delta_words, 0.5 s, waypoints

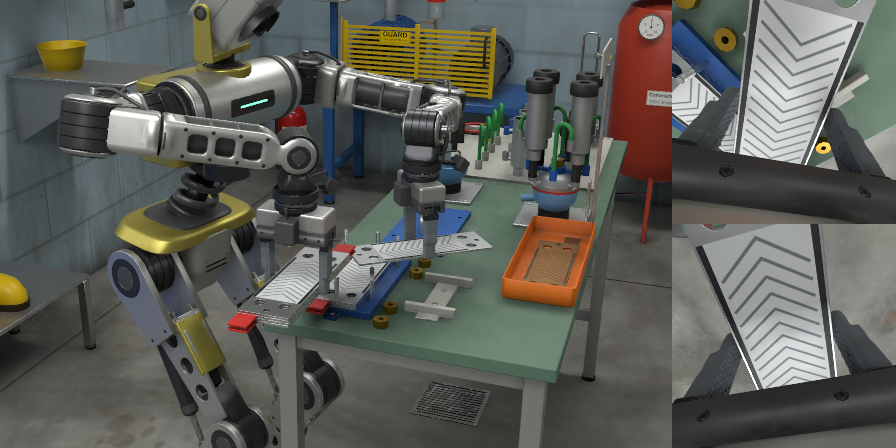R -62 591 1280, -1 100 0, 93 1 -36, 80. L 145 618 1502, 0 100 0, 29 0 -96, 79. Base. Camera 708, 0 36 93, 100 0 0

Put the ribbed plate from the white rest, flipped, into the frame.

R up 2 tipaway 0 close 10 L left 40 away 16 cw 49 close 10 B500500500
